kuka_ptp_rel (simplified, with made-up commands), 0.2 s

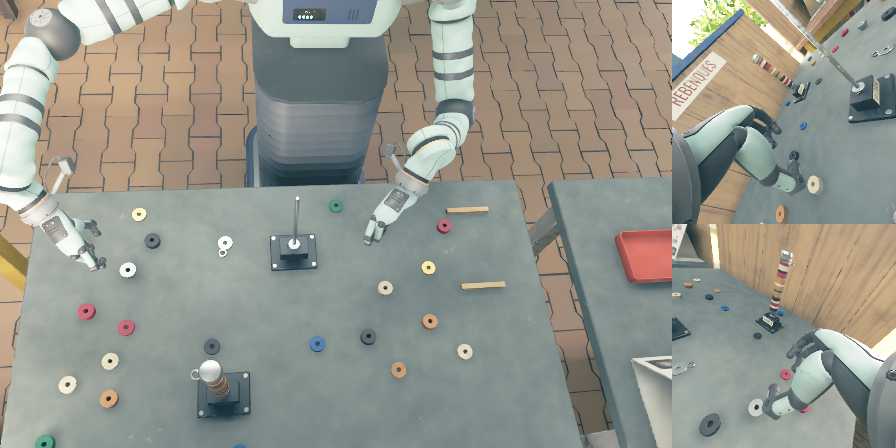R joints 44 78 -32 68 142 -72 0, 552 -442 162, -12 46 -88, 96 26 0, 28, tips 13 11 91, 13 67 91, 5 37 62. L joints 37 17 -14 112 57 -91 21, 541 71 140, 27 -11 -96, -71 65 -28, 28, tips 13 -11 91, 13 -68 91, 5 -36 62. Torso joints 213. Base. Camera 981 -148 1142, -42 13 -90, 9 99 10

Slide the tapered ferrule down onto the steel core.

R: GRIP(27.7)
L: PTP_REL {A1 0.97, A2 0.88, A3 3.42, A4 -3.73, A5 6.15, A6 -1.83, A7 3.42}
L: GRIP(28.5)
